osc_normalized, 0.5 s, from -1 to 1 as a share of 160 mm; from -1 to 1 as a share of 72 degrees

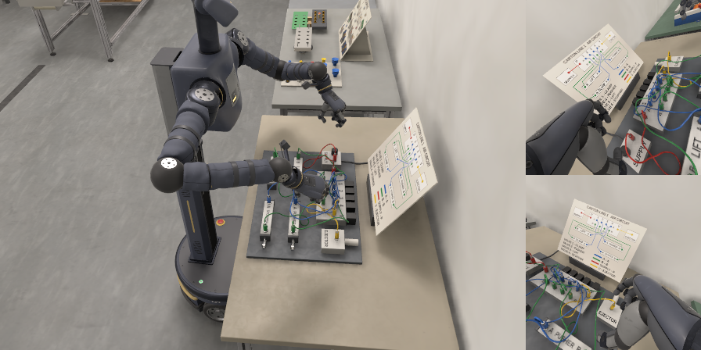R 441 -331 242, -6 34 -94, 98 17 0, 47, tips 16 5 124, 15 89 124, 6 44 74, -10 40 66, -22 39 60. L 477 112 207, -8 -15 -99, -87 50 -1, 30, tips 16 -15 110, 16 -76 108, 6 -44 74, -10 -40 66, -22 -39 59. Base. Camera 508 -1379 1250, -16 73 -66, 98 17 -4

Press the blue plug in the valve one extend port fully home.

[0.000, 0.000, 0.000, 0.000, 0.000, 0.000, 0.02, 0.000, 0.000, 0.000, 0.000, 0.000, 0.000, 0.000, 0.000, 0.000, 0.000, 0.000, 0.000, 0.000, 0.000, 0.000, -0.150, 0.775, 0.150, -0.090, 0.036, 0.183, 0.61, -0.001, -0.020, -0.001, 0.004, 0.044, -0.001, 0.001, 0.000, -0.011, 0.000, 0.000, -0.006, 0.000, 0.000, 0.000, 0.000, 0.000, 0.000]
